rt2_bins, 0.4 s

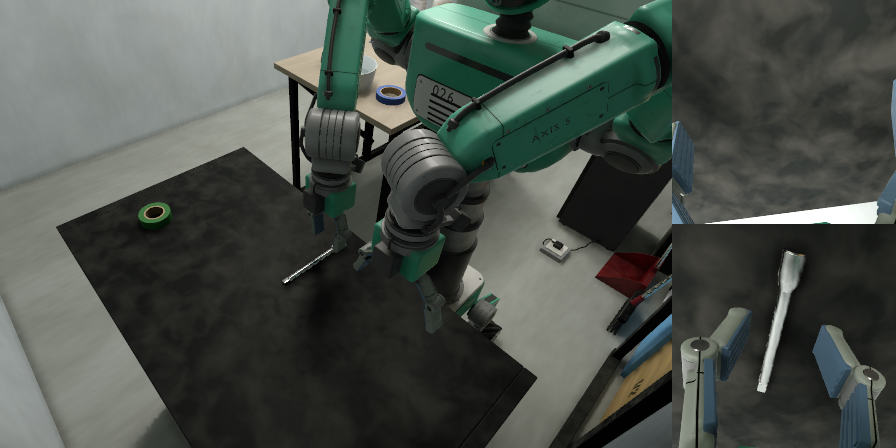R 501 -8 960, 0 0 -100, 0 100 0, 46. L 553 188 1030, -1 0 -100, 1 100 0, 116. Base. Camera 862 370 1510, -50 -50 -70, -73 68 4

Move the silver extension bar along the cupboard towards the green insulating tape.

0 128 127 128 128 128 128 155 128 127 128 128 128 128 0 128 128 128
